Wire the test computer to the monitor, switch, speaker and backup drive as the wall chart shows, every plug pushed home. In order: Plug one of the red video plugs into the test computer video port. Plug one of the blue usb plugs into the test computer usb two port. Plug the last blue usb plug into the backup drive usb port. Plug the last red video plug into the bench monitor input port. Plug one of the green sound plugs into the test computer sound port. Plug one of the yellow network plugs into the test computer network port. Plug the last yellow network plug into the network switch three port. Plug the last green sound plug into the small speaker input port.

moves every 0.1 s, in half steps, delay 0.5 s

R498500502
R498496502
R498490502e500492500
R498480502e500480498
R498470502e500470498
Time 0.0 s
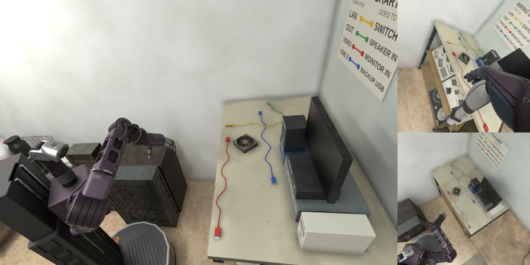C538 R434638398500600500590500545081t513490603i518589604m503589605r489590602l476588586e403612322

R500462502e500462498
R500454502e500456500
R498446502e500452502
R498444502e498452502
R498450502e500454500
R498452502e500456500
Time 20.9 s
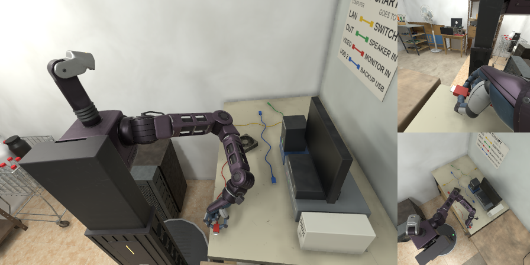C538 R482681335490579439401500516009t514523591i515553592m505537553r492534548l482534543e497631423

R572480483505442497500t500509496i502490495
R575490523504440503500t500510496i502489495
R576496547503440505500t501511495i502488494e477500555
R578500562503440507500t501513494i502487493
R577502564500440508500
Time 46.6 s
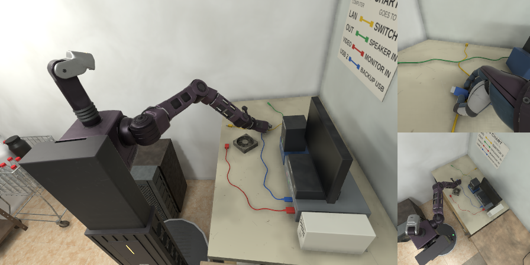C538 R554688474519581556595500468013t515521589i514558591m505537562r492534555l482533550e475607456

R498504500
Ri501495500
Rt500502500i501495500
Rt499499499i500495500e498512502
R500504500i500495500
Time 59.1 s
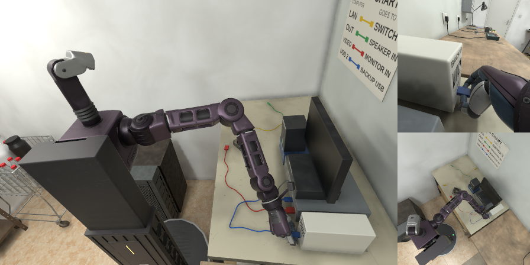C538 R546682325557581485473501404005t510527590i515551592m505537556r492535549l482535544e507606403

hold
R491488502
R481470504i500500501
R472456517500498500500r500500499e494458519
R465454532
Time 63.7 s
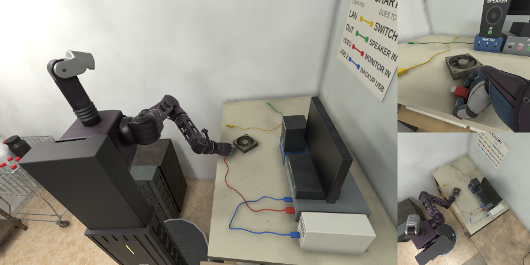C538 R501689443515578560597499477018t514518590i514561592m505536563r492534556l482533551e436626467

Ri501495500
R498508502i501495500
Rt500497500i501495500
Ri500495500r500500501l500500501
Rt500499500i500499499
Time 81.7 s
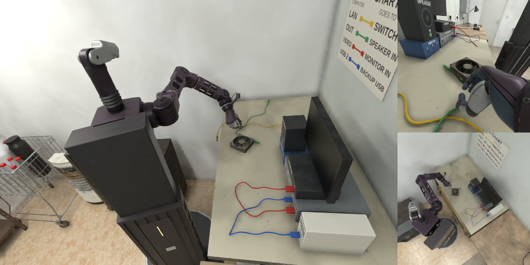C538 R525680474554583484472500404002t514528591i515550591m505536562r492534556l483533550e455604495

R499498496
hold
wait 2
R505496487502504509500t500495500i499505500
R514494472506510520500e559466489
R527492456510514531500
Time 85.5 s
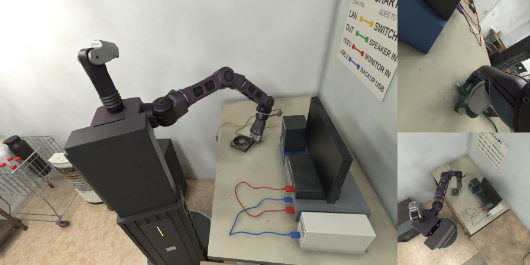C538 R544688451497600501452499412009t514524591i514555592m505536562r492534556l483533550e505601467

R500498522484486454500t500499501r500500501
R501500518489488463500
R502500513493490474500
R501500506
R502502502499498494500
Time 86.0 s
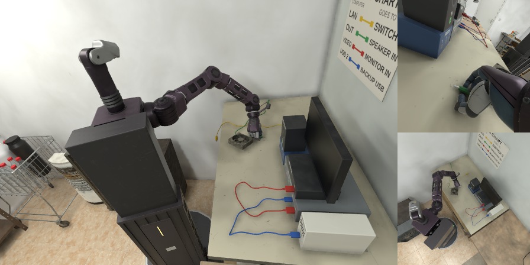C538 R547689457531594487462500407008t514525590i515555591m505536562r492534555l483533550e492604480

R502502502
Rm499501501l499500500
hold
hold
Ri500499500
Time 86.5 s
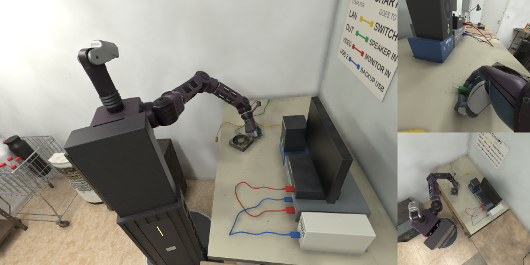C538 R548689459553583483470500405009t514524591i514555592m505536562r492534556l483533550e479612488

Rm500500501l501500499
R503502507
R505500517
R506490523e509496498
R508470520m501500501
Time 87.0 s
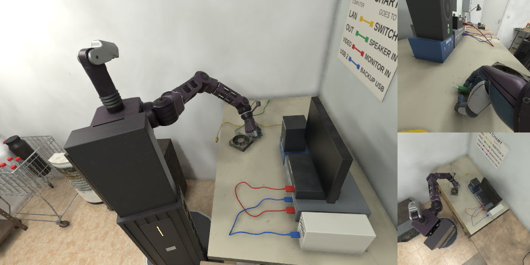C538 R548689460553583483470500405010t514524591i514555592m505537562r492534556l481533551e479612488

R522462514499492496500m501500500
R540468512497478493500
R560480514498462491500
R575490514498454489500
R582496516500448488500
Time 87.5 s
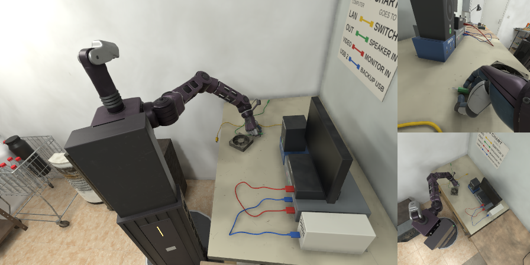C538 R549688463553583483470500405009t514524591i514555592m505537563r492534556l482533550e479612487

R586498517503446486500
R584498516503446486500
R581498516502450488500
R569498513502456490500
R551498508503468493500
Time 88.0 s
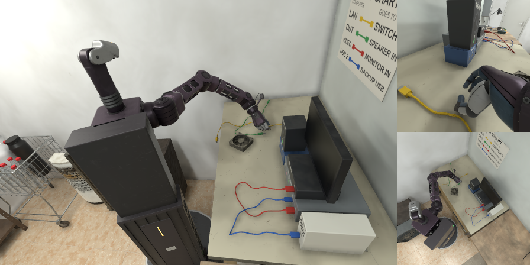C538 R563682467561579497497499400009t514524591i514555592m506537563r492534556l482533550e481611487

R530496504503480494500
R512496502
hold
hold
hold
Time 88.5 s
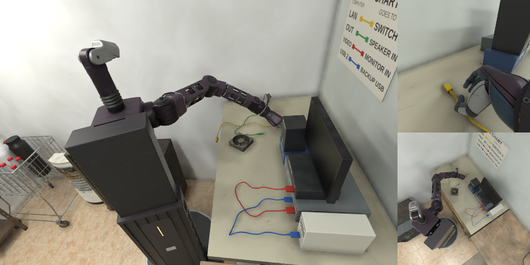C538 R585682472563573527540499408009t514524591i514555592m506537563r492534556l482533550e489617481

R502514502t500502499i500497499
R503530507t501510496i502490496m500500498r500500498l500500499
R503534505502500500500t501503499i501496499m499500499r500500499l500500501
R504528501t501511495i502490495m500500498r500500498l500500499
R509514498t500498501i500500501m500500501r500500501l500500501
R517512497t500506498i501493497m500500499r500500499l500501499
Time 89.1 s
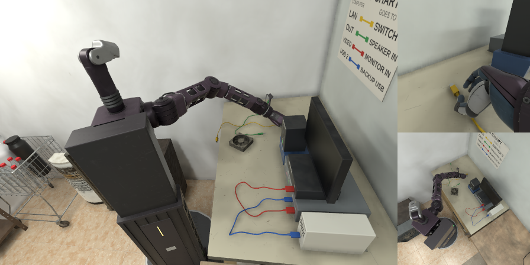C538 R586682473563572530543499410009t514524591i514555592m506537563r492534556l482533550e490617480

R525510495t499495503i498506503m500500501r500500502l500500501
R530510492i499506503r500500501
R532508484l499500503
R535508476l498501503
R536508470t500498501l498501503
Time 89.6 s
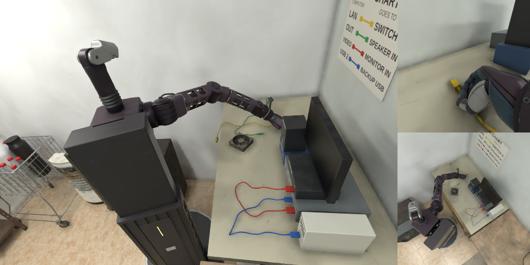C538 R587688474563572530543500410000t515533587i516545588m505537561r492534554l483532548e492623477

R537508468t500499501l498502503
R536508470l498501503
R532506472t500500501l499501503e517524467
R514496480503500496500r499501501l499501503
R489482492503502496500t500501500
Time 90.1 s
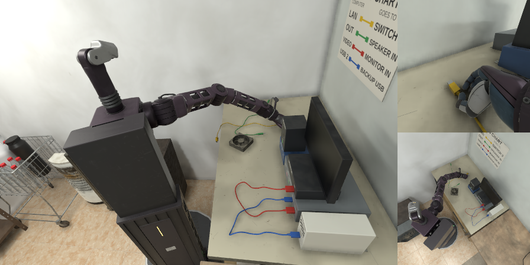C538 R594688471562573529543500410003t514528590i515551592m506537562r492533555l483532548e498624471

R461468503503512496500l498501502
R439456509500522498500r500500499l500501500
R439460509500522498500l501500498
R452470507500518498500
R475484503500512498500
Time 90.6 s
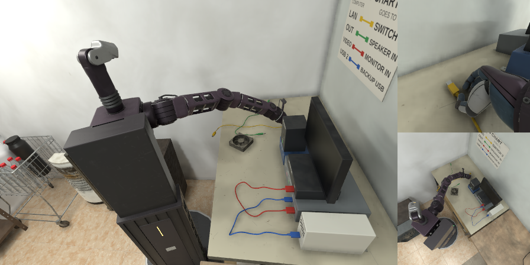C538 R601688464562573529542500409004t515527591i515551592m506537562r492534556l482533551e504627464

hold
R496498497
hold
hold
R498498500
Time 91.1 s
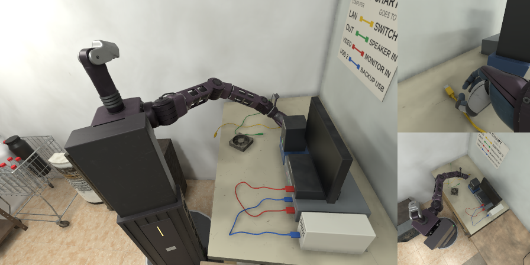C538 R590680465566572521529500404003t515528591i515551592m506537562r491534555l482533551e493618477

R486496499500506502500t499491501i498508500
R464492499501516504500
R433488499503530507500
R407484496504542511500t500498499i500502500
R391486495504548513500
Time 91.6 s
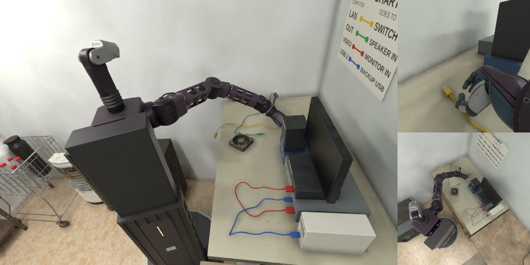C538 R589679465567572519527500404003t515528591i515551592m506537562r491534555l482533550e492618478

R383494494501548515500t500500499
R388506490499544516500
R392516487499538518500
R411522487499532518500
R432518491497522514500
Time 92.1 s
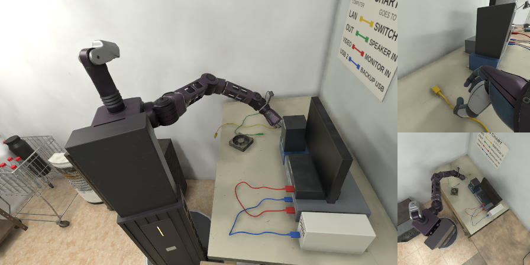C538 R577677465566575508509503400016t514519592i514559592m506537562r491534555l482533550e486613484

R458512494498514510500
R478506496
hold
hold
hold
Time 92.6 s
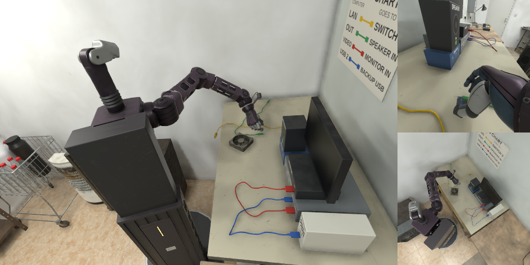C538 R550679463555583487473502404015t514520591i514559592m506537562r491534555l482533550e475607490

R509510496500502500500
R517522495500504500500
R520528494
R515526495
R509522494
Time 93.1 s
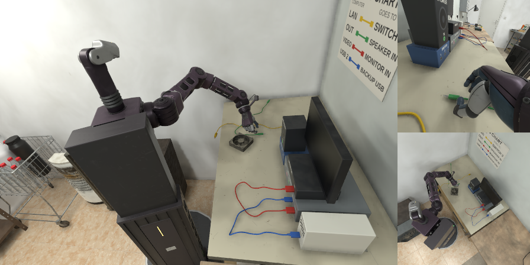C538 R544681462550585483468500405015t514520591i514559592m506537562r491534555l482533550e474606490

R507518495
R503510496
hold
hold
hold
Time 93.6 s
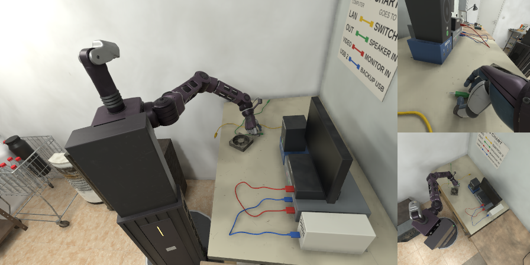C538 R548687461550585482466500406015t514520591i514559592m506537562r491534555l482533550e479613488

R498502500t501505500i501495500
R498504500
Ri500495500
Rt500502500i500495500
R500502498i500495500
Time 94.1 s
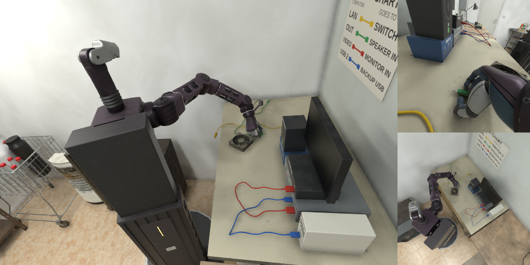C538 R549689461550585482466500406015t514520591i514559592m506537562r491534555l482533550e480614487

Rt500502500i501495500
Rt500503500i501495500
Rt500503500i500499500
Rt500503500i500500499
Rt500500499i500497498
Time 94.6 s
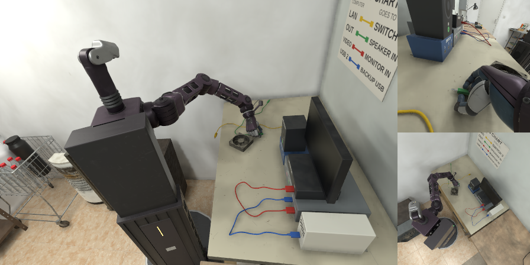C538 R549689461549585482466500406007t515525591i515552592m506536561r491534555l482533550e480614487

Rt500504498i501493497m500500499r500500499l500500499
Rt501507496i502490495m500500497r500500498l500500498
Rt501509496i502490495r500500498
R498492500m500500497r500500498l501500498
R498472500m500500497r500500498l501500498
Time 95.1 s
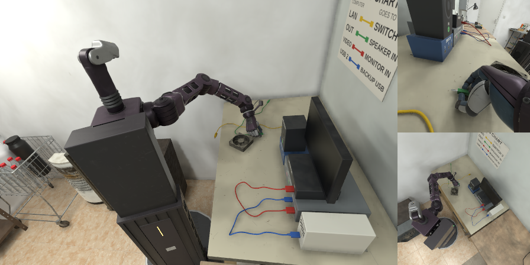C538 R549689461549585482466500406003t515528591i515549592m506536561r491534555l482533550e480615487

R498458498t501508496i501493497r500500498
R496456497t500505497i500495498m500500497r500500498l500500498
R498468498t500504498i500496499r500500498l500500498
R498484500m500501498r500500498
Ri501496498r500501498l500501498
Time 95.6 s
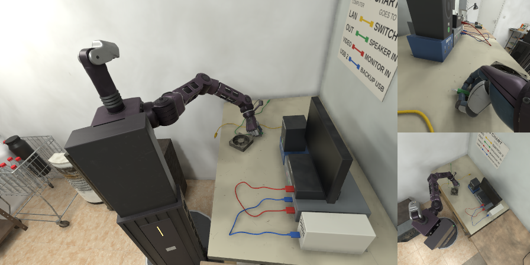C538 R549688461549585482466500406001t515527591i516546591m506536558r491534553l482533548e480614487

hold
hold
R509482483499500494500
R519466467500498490500
R522454441500498490500
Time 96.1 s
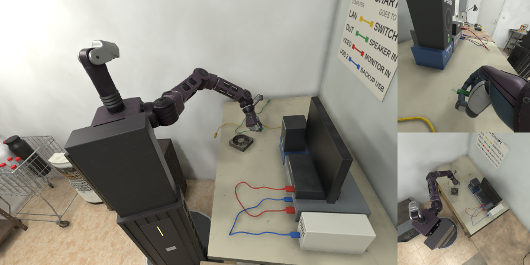C538 R549681461550585482466500406002t515527591i516546592m506537554r492534550l482533545e478608488

R514450419498498491500
R499456402497502495500e516458491
R482468395498506502500t501505498i501495498r500501500
R474480391497506507500i500496498r500501499
R473486389497502507500t500505498
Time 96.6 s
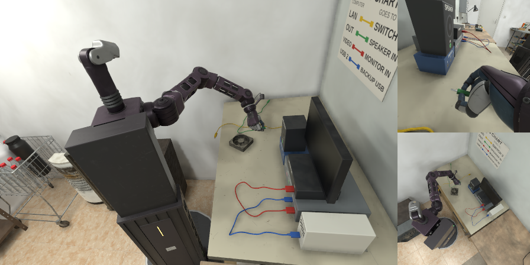C538 R552677457553583482467501406002t515527591i516546592m506537554r492535548l482534544e478606488

R475496387500498508500
R477506388502494511500i501495498
R481514386502490511500t500506498i501495497
R481518386502488511500l500501499
R481520386504488511500t500507497i501494496m500500499r500501499
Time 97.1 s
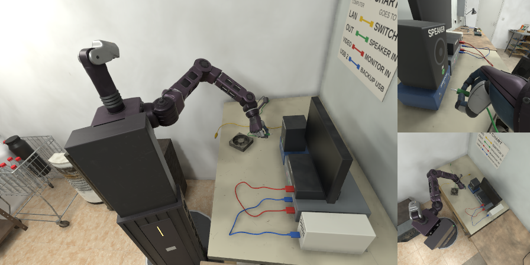C538 R549668431552583479465499406002t515527591i516546592m506537554r492535548l482534544e482596486

R481520388504488511500t501508496i502493496
R484522395504488511500t501509496
R490522406502488511500i501492495
R502524427501492506500i500493496
R518526450i500492495
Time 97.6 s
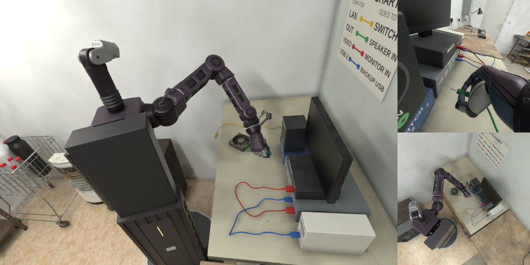C538 R544671403546587485472498404002t515527591i516546591m506537554r492535548l482535543e497590474

R528524471500500500500i500493496
R528520481t501507497
R516510489t502504498i498496498
Ri501496498
Rt501505498m500500501r500500501
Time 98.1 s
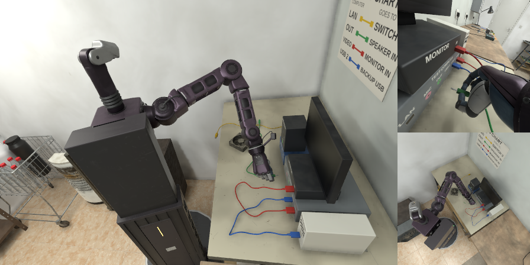C538 R542678379540591491481499402001t515527591i518545591m506537553r492536547l482535543e513591453

R498498502t500505498
hold
R502500502502498498500
R508500502502494498500
R512500500
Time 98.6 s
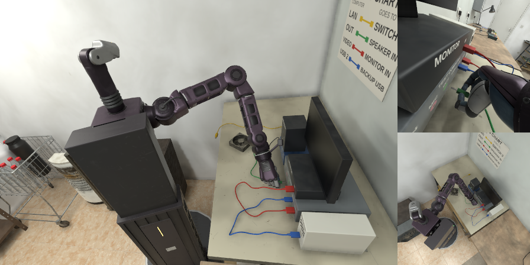C538 R547682376540591491481499402002t516527591i516545591m506537553r492536547l482535543e516595447

R512498500500496500500
R510498502
R508498502
hold
R500498500
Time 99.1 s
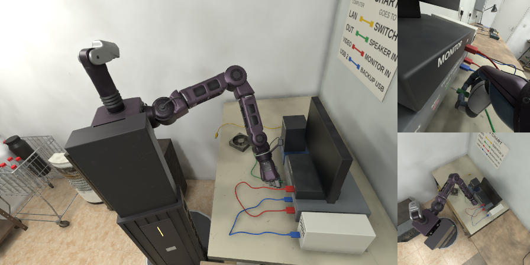C538 R548682376540591493483500401002t515527591i516545591m506537554r492536548l482535543e517595446

R500498500
hold
hold
R500498502500508492500t500506497i501495498m500500501l501499501
R499498504499516484500t501510495i502492495
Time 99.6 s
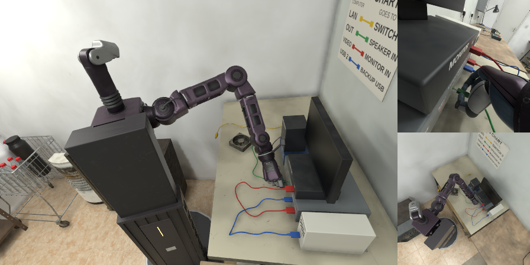C538 R550682376540591494484500401002t515527591i516545591m506537554r492536548l482535543e517595445

R497498504498518481500t501514493i502489493
R497500504497516483500t502516492i502486491m500500499
R502500502498512487500t502517490i501484488r500500499l500501499
R504498501t503513493i502488491m500501498
R508498500i502488492
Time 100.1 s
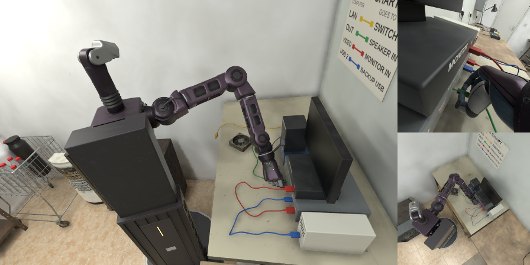C538 R551682376545589491479501402002t515527590i517545592m506537554r492536548l482535544e516596447

R511498498t503515492i503486491
R511498498t503517490i503484489
R510498500t504519488i504482486
R512498500t505521486i505481484
R516498499t505523485i505479482
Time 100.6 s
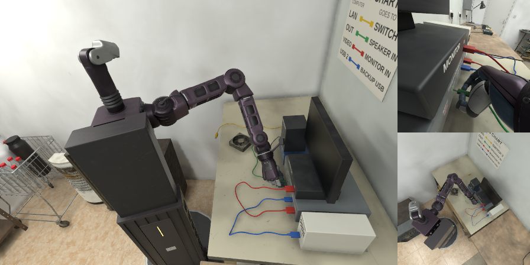C538 R551682376551585486471502404001t514528590i516545591m506538553r492536547l482535543e515600450

R518498499
R518500499
hold
hold
hold
